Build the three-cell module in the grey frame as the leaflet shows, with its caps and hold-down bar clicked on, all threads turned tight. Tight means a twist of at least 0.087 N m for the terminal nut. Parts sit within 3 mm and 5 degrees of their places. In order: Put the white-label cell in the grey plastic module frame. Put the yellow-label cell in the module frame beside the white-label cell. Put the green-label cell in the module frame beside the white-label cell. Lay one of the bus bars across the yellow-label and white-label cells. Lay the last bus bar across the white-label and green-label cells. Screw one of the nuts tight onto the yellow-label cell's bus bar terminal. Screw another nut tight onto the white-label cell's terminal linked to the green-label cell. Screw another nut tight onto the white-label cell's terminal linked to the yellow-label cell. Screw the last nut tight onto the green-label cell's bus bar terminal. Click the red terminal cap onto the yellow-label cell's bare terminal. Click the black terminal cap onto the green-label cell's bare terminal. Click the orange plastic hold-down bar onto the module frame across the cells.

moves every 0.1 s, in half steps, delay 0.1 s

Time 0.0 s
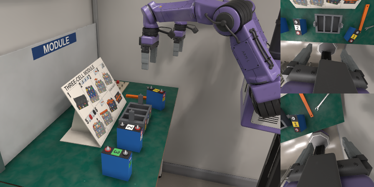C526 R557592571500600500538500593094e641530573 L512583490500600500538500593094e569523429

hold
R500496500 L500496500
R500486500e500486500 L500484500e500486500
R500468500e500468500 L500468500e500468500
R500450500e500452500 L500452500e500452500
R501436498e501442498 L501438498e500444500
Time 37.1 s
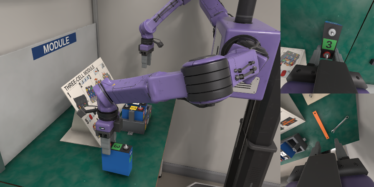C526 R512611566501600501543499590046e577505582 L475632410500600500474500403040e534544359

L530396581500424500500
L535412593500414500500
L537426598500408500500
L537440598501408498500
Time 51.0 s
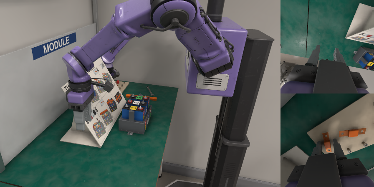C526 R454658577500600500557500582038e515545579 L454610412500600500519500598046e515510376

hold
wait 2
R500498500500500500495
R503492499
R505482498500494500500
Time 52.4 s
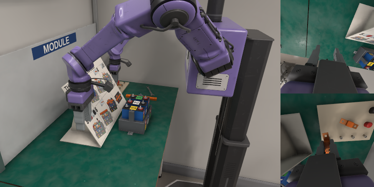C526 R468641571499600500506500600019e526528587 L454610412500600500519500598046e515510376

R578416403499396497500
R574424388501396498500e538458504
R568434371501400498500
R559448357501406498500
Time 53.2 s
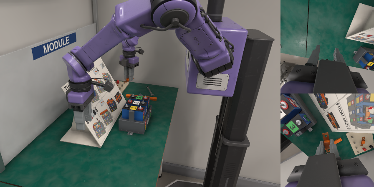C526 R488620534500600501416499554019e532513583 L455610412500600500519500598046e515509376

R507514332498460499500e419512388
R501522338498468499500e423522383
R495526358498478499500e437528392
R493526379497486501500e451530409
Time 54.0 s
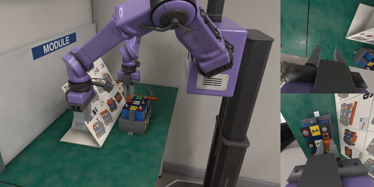C526 R489625492500600501403500524019e513518553 L454610412500600500519500598046e515509376

hold
hold
hold
hold
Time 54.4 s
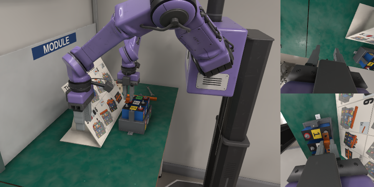C526 R489625489500600500403500524019e512518551 L454610412500600500519500598046e515509376

R500502500
R500504500500502500500
R500506500
R500508500
R500510500
R500512500
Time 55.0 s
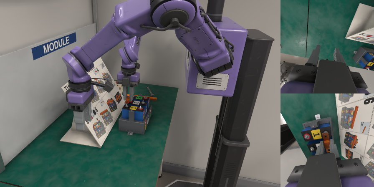C526 R489626489500600500403500525019e512519551 L454610412500600500519500598046e515509376

R500512500
R500512500
R500512500
R499512502
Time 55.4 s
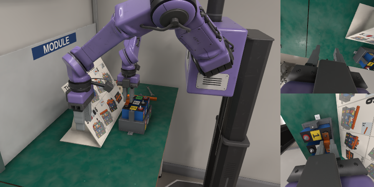C526 R489628489500600500403500525019e511520550 L454610412500600500519500598046e515509376

R501512503
R502512501
hold
R500506500
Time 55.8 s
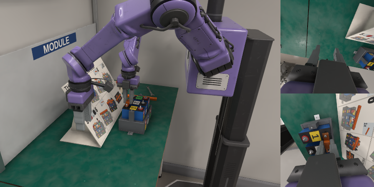C526 R489630489500600500403500525019e511521550 L454610412500600500519500598046e515509376

R500502500
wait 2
Re502496496
Re508480477
Re512466459
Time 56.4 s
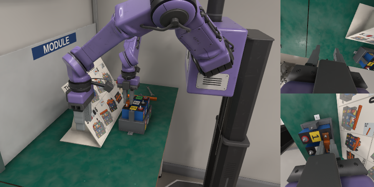C526 R489630489500600500403500525019e510521549 L455610412500600500519500598046e515509376

Re514464456
hold
hold
hold
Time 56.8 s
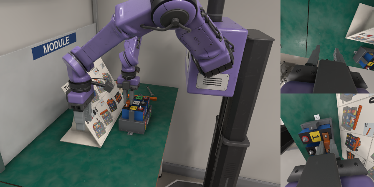C526 R489630489500600500403500525019e512516544 L455610412500600500519500598046e515509376

hold
hold
R500500500
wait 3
R500500500500500500510
hold
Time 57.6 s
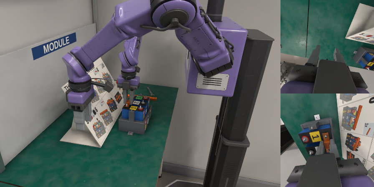C526 R489630489500600500403500525019e513515543 L454610412500600500519500598046e515509376

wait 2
R500498500
R499490502
R499476506
R499458520500502500500
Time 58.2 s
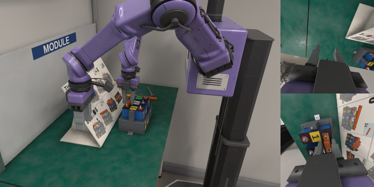C526 R489630489500600500403500525029e513515543 L454610412500600500519500598046e515509376

R498448542500504500500
R496452581500508500500
R493466616500514500500e541474598
R492486645500518500500
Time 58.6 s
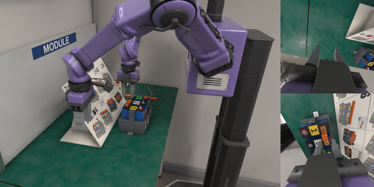C526 R488623495500600500404500527029e517510550 L454610412500600500519500598046e515509376

R490502657501518498500
R487514663501518498500
R485522662501518498500e546518603
R481530662500518500500e544528597
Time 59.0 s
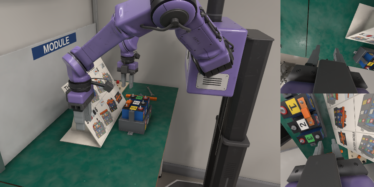C526 R487622519500600500407500536029e524509567 L454610412500600500519500598046e515509376

R479536661500518500500e543534590
R477540661502518501500e541540582
R472542661503518499500
R469546660503518499500
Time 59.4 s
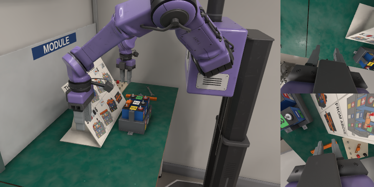C526 R483627545500600499411500545029e531514583 L454610412500600500519500598046e515509376

R465550658503518499500
R460552655502518501500e514562546
R453556649502516501500e503570538
R445558640502514501500e489576526
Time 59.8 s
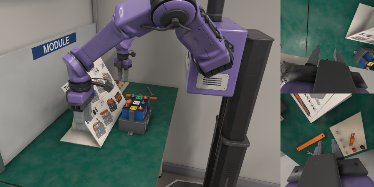C526 R477634570501600499416501554029e535523592 L454610412500600500519500598046e515509376

R439558626502512501500e474578511
R436554602502510501500e465574498
R439546574502508501500
R447534545
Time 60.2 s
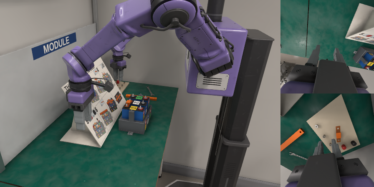C526 R468644591501600499420501560029e532535595 L454610412500600500519500598046e515509376

R461522523
R477512509
hold
hold
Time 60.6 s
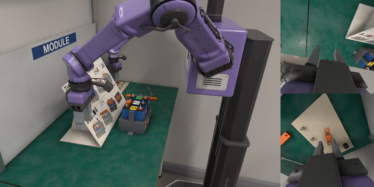C526 R461648596501600500421501561029e527542593 L454610412500600500519500598046e515510376

R498500499
hold
R500500500500500500509
R500504500
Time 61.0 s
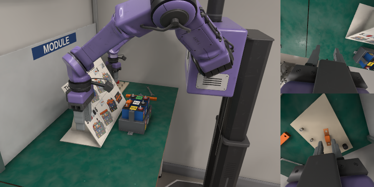C526 R461649596500600500421500561030e527542593 L454610412500600500519500598046e515510376

R499508502
R497520501499498502500
R497530501
R497538501
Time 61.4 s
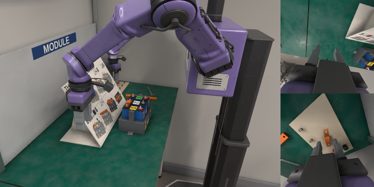C526 R461650597500600500421500561038e527543593 L454610412500600500519500598046e515510376

R500540500
R500534500
R500528500
hold
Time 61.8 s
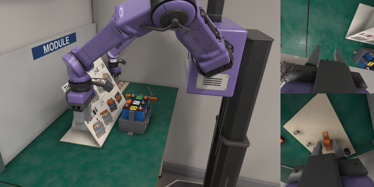C526 R460656597500600499421500561038e525547592 L454610412500600500519500598046e515510376

hold
hold
hold
R500502500500500500476
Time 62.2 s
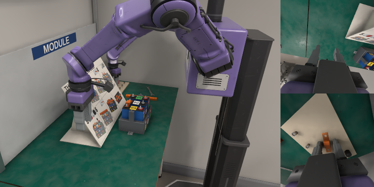C526 R460658597500600500421500561038e524549591 L454610412500600500519500598046e515510376

hold
R500500500
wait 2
R503494499
R505486498
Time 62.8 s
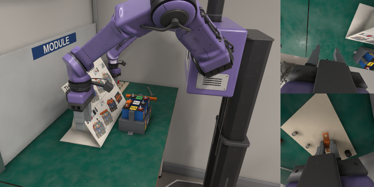C526 R460658597500600500420500561019e524549591 L454610412500600500519500598046e515510376

R514472494
R527458487
R545444469500498500500e537438524
R562430451501496498500e550424526
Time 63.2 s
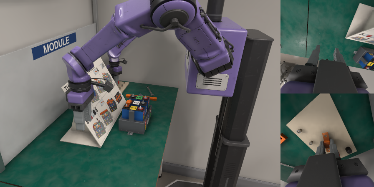C526 R463654595499600500421500561019e526545593 L454610412500600500519500598046e515510376

R573424425501492498500e553412519
R580422402501490498500
R581426384501486498500
R580432373499486497500
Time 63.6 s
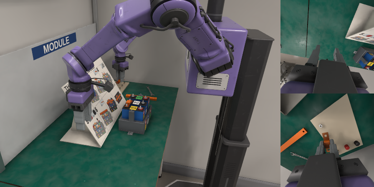C526 R474642584499600500418499557019e534531596 L455610412500600500519500598046e515509376

R575442365499484497500e519428476
R571450359498484499500
R567456354498482499500
R563460353500482500500
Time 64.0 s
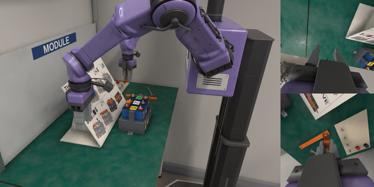C526 R486632562499600500413499550019e538519592 L454610412500600500519500598046e515509376

R561466349501482498500e468450431
R557470347501482498500
R556476344499482497500
R555480344498480499500
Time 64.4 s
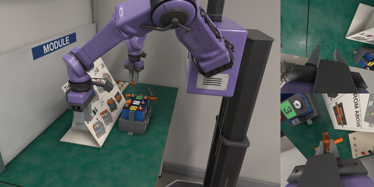C526 R496626538499600501409499541019e534509581 L454610412500600500519500598046e515509376

R552486344498480499500e453476396
R550490348498482499500e455486395
R543496362498484499500
R537500382498486499500
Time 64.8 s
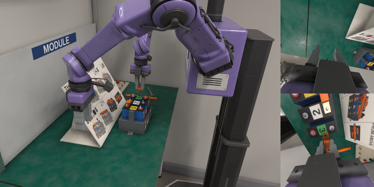C526 R504624514499600501405499532019e526504565 L454610412500600500519500598046e515509376

R527506410498488499500
R517510437
R510510464
R505506482498498499500
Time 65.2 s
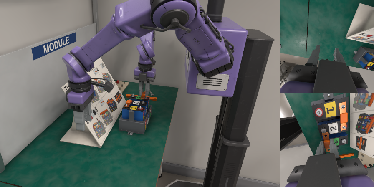C526 R508625500500600501403500526019e522504552 L454610412500600500519500598046e515510376

hold
hold
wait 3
R502502501
R502508501
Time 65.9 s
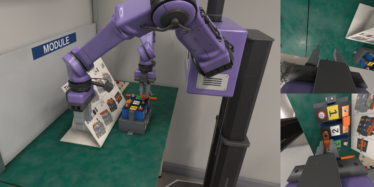C526 R508625499500600500403500526019e521505550 L454610412500600500519500598046e515510376

R502512501
R500514500
R500514500
R500514500
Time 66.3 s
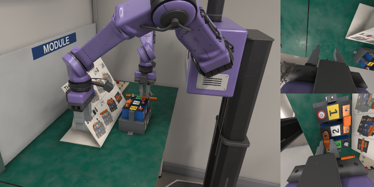C526 R508627499500600500403500526019e520506549 L454610412500600500519500598046e515510376

R500514500
R500514500
R500512500
R500508500
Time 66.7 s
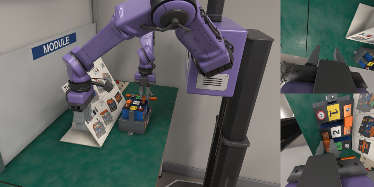C526 R508629499500600500403500525019e519507547 L454610412500600500519500598046e515510376

hold
hold
hold
R502500501500500500510
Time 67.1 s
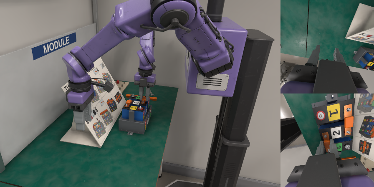C526 R508630499500600500403500526019e519507546 L454610412500600500519500598046e515510376

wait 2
R500500500
R500498500
R500488500
R498476504e510490523
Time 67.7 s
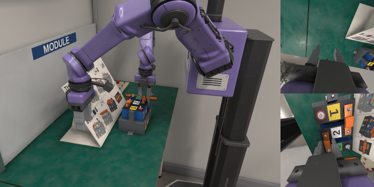C526 R508630499500600500403500526029e519507546 L454610412500600500519500598046e515510376

R496456516499502502500e522482543
R489450537500508500500
R478462577500516500500
R468484609500524500500
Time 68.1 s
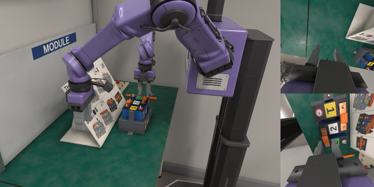C526 R507624502499600500404499528029e522505552 L454610412500600500519500598046e515509376

R457512633500528500500e533510596
R450530643500530500500e527524595
R446546646500532500500e519536589
R442554646500532500500
